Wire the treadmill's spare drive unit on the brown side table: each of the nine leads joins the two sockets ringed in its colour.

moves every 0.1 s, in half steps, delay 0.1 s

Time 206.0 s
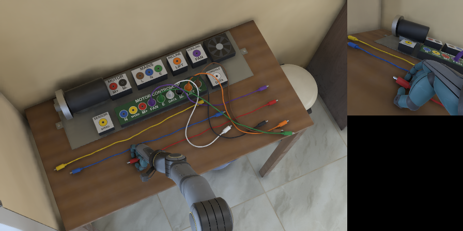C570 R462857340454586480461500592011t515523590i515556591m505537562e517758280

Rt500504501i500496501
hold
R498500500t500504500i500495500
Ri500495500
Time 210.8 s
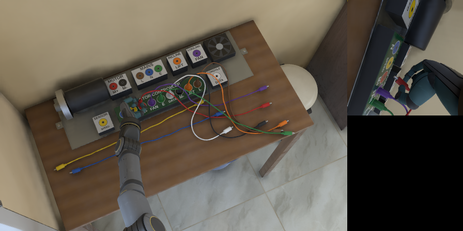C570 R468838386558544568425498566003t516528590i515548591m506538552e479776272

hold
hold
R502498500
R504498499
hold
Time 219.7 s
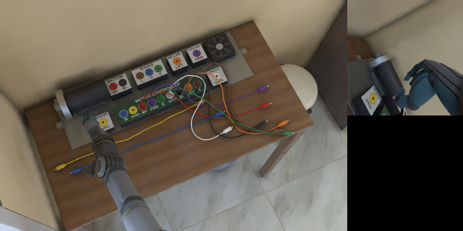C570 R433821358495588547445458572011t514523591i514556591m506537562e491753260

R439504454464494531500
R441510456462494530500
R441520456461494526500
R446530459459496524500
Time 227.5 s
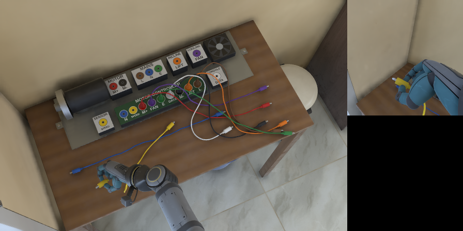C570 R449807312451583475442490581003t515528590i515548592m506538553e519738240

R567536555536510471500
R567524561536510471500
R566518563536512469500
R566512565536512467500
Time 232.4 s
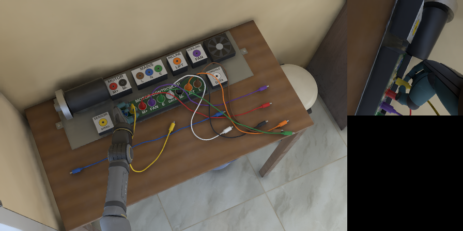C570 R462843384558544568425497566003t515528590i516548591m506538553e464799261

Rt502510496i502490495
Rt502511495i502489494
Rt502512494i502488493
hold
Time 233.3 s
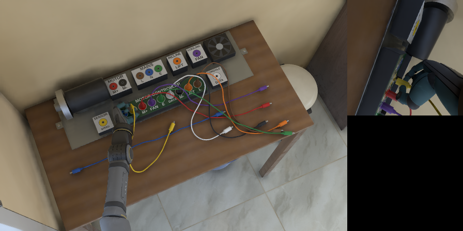C570 R462843384558544569425495566001t515529590i515548591m506538553e464798261

R506520499507500509500t505527480
R504526499508500511500i507475478m500500499
R504526499507500509500
R504528499505500507500
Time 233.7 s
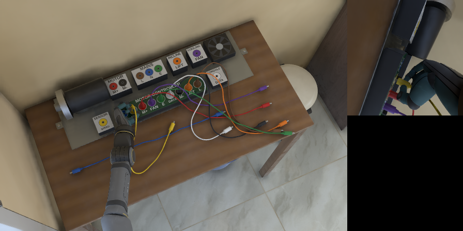C570 R462844384555544571425488565000t513530589i515548591m506538553e465795262

hold
R502524502
hold
R502516502498500500500
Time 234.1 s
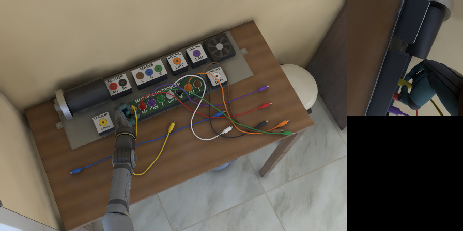C570 R462845384554543572426484565000t511531589i515548591m506538552e465796263

hold
hold
hold
R502504502495500495500t504515492i503485491
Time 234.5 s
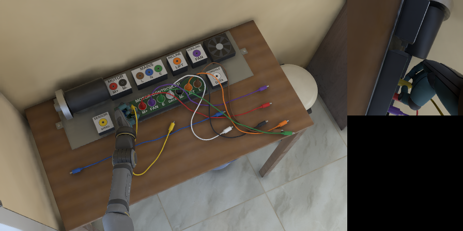C570 R462846384554544572426484565000t511531589i515548591m506538552e465795263

R502492500491500491500t501500500i500499500
R502490500490500489500t500499500i500501500
R502486500493500491500t500499500
R497474496t500499499i500501499
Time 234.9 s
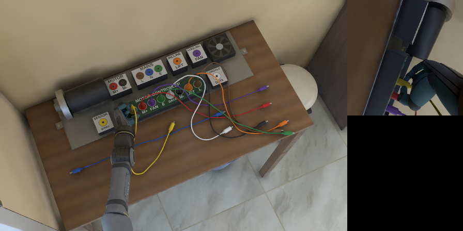C570 R462845384556544570425491566003t511528590i515550592m506538552e465796262

R490456489t500498499i500501499
R483436478497498505500t500494500i499505499m500499504
R480426471494496513500t502495501i499505500m500498506
R482426470490494526500m500498506
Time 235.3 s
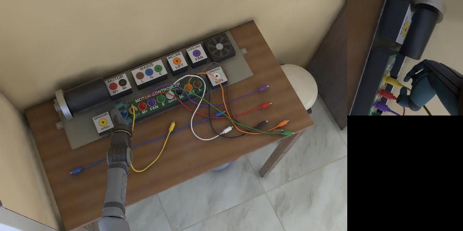C570 R459834380554548570425490565010t512523590i515555591m506536557e464789258

R482432472487490534500t502499501m500500505
R478436471484486541500m500501504
R473438467482484543500
R466448462480484543500t501500500
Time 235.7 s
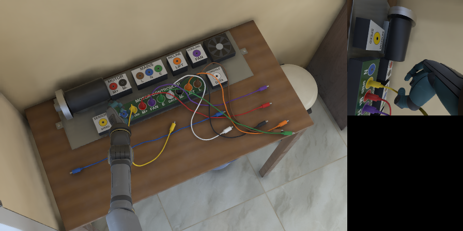C570 R456826376539562568424480561011t514523590i514556591m506537561e478765261

R463460457478486542500
R461474451473486540500
R458482447471488538500
R456488448469490537500m500500501
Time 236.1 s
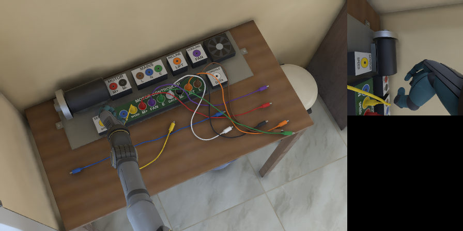C570 R448821366515579559425470559011t514523590i514556591m506537562e492754263

R456494448467492535500
R456496448464494533500
R458498447464496531500
R456500448462500532500
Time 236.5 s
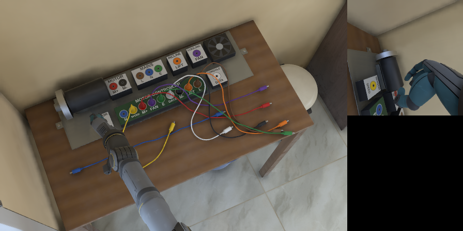C570 R441821358499589545428468562011t515523590i514556591m506537562e499751264

R456506448460502530500
R456512450460506528500
R458518449459508526500
R461528453459510524500
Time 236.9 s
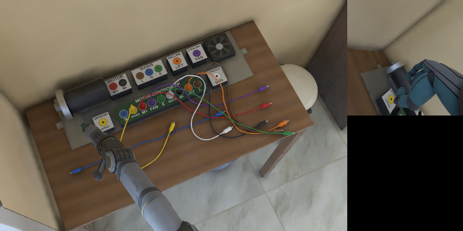C570 R433823349485596524435472571011t515523590i514556591m506537562e501750264

R465536456459512524500
R468544462459514524500
R473552466461516524500
R478556473461518524500
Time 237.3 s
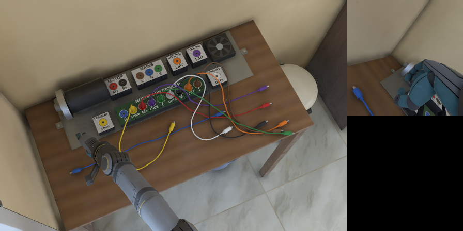C570 R427829341472596503444482581011t515523590i514556591m506537562e500752267

R482558476461520522500
R485556482463522522500
R488554484465522521500
R488558484472518518500
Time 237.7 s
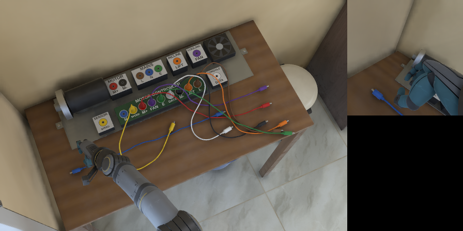C570 R423839337460591487456494590011t515523590i514556591m506537562e500756272

R488556484480512513500
R492542487489508508500
hold
hold
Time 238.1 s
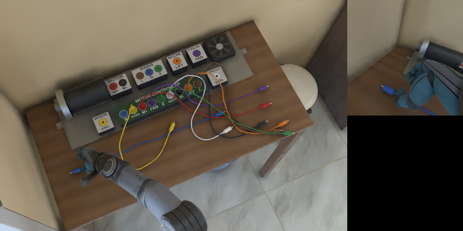C570 R421846334454587481462500592011t515523590i514556591m506537563e502760278

hold
hold
R487512494
R474526488
R467542484
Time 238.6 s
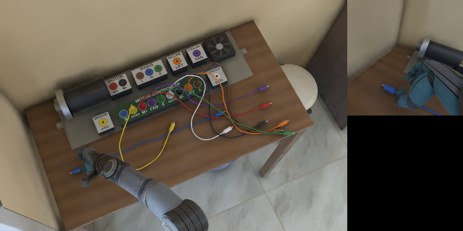C570 R420847334454587481462500593011t515523590i514556591m506537563e502762279

R472548486
R483546492
R491538495
R498524500
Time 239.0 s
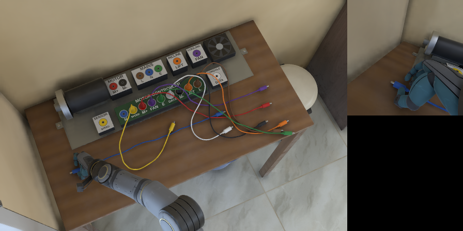C570 R416855332454587481462500592011t515523590i514556591m506537563e501768283

hold
hold
R500502500
Ri500500501m499499500
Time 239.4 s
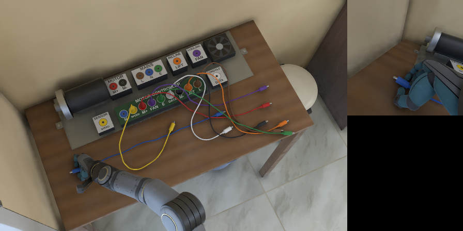C570 R416857332454587481462500592011t515523590i514556591m506537562e501769284

R500502500498500500500
Rt499500501
hold
hold
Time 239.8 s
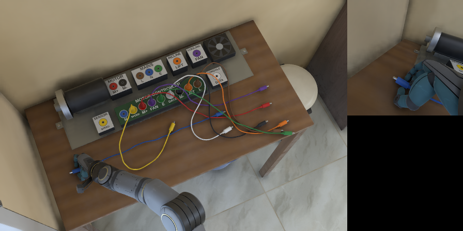C570 R416857332454586481462500593010t515523590i515556591m505536562e501769284

hold
hold
Rt499501500i500499500m500501500
R500502500t500505500i501495500
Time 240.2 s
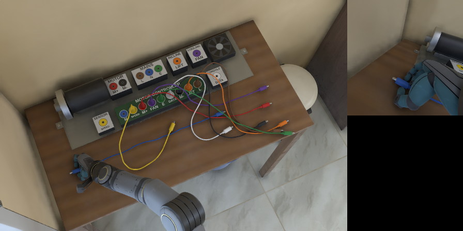C570 R416857332454586481462500593010t515523591i515556591m505536562e501769284

R500500500i500495500
Ri500495500
Ri500495500
Ri501495500
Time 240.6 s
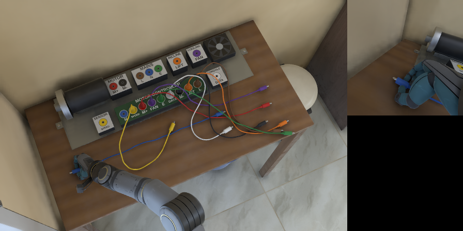C570 R416857332454586480462500592004t515527591i515550592m505537562e501769284

Rt500500499i501498499
Rt500505496i501494496m500500498
Rt500508495i501492494
R502488500t501506497i501494497m501500497
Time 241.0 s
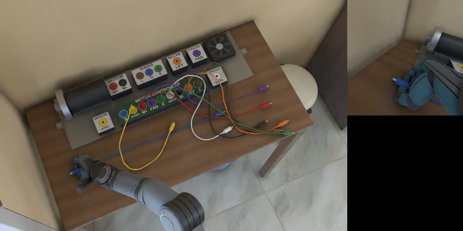C570 R416857332454586480462501592002t515528589i515548590m505537560e501769284

R504470499t501504499i501496499m500500497
R510446499
R516426500m500500497
R526408498506500499500i500495498
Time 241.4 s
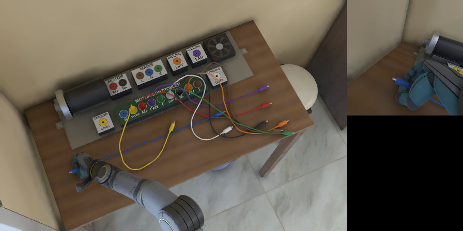C570 R417850331454586480462500592002t515528590i516549591m505537557e500763279

R534396499516498496500
R542396498527496490500t501505498i501494498m500500498
R544402500536496487500
R551412503542496484500t500506498m500500498
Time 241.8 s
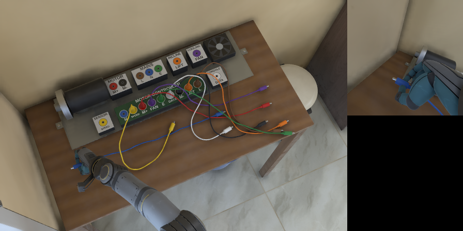C570 R424832332458591494460488591002t515528590i516548592m505537555e503752268

R558422510544498484500m500501498
R569434516546498481500e549464459
R576448523544500480500t501505498e550472469
R583462529543502478500
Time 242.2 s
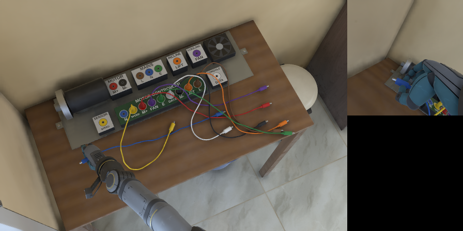C570 R434822335466593515457471586003t515528590i516548592m505538553e510745260

R586474534543502476500
R588482536541504474500
R588486538538506472500
R588488536536506471500
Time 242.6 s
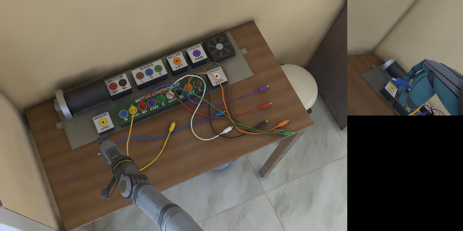C570 R448818341480591537454458578003t515528590i516548592m505538553e515742256

R588488538536508467500
R587490540531508463500
R583490545529508462500
R569492557525508460500
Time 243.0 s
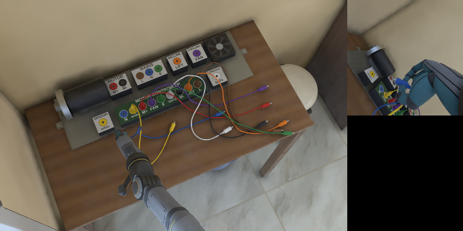C570 R463816348500584555448453572003t515528590i516548592m505538553e516741254

R550494570522508456500
R520496582518508455500i501494497
R488500587514506454500t501507498i501493496
R464504584512504454500t501508497i501492495
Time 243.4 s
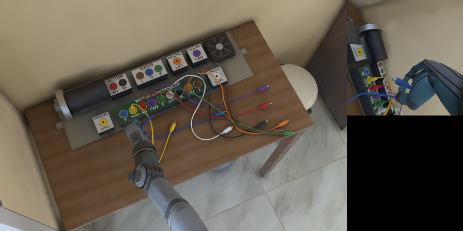C570 R469815361522574563440459569003t515527590i516548592m505538553e513745261

R449510580509504452500t501510496i501491494e443554567
R442518575507502450500t501511495i502490494
R439530569505500451500t501512494i502489493
R443548557503498451500
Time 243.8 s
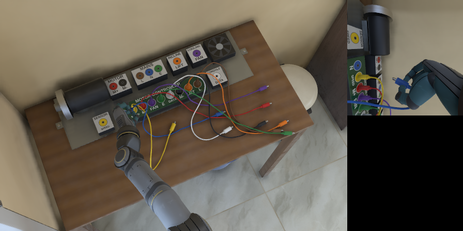C570 R461817374542563566432474568002t515528590i517548591m505538553e503754272

R451564541503496451500
R463574525502496455500
R474578514502494459500
R482574505502496469500t503509496i498491495
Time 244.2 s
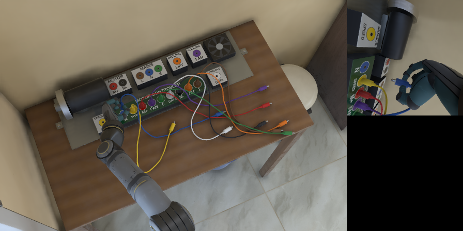C570 R455828379556549567426492567002t514528590i519547591m505538553e493767279

R490568499t503505498i498494497
R493548497i499495497
R498528498i501495498
hold
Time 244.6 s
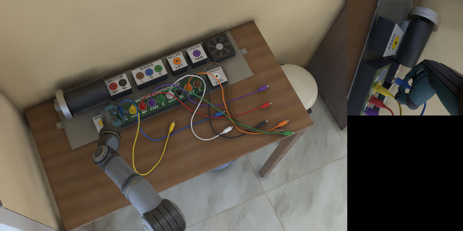C570 R453837379559544568425498566003t516528590i515548591m505538553e490773281

hold
hold
hold
R507508505498500498500
R511518508495500497500
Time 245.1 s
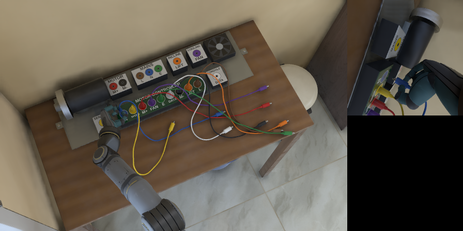C570 R453838379559544568425498566003t516528590i515548592m505538553e490773281

R511524508
R507522505
R502520502
R500516500
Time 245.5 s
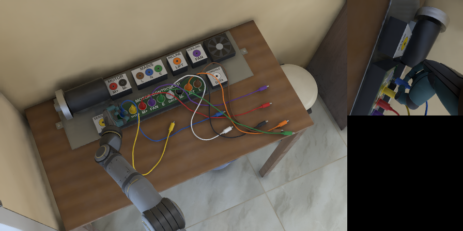C570 R454841380559544567425500566003t516528590i515548592m505538553e489776282

R500512500
hold
Ri501493496
Rt501508497i502492495
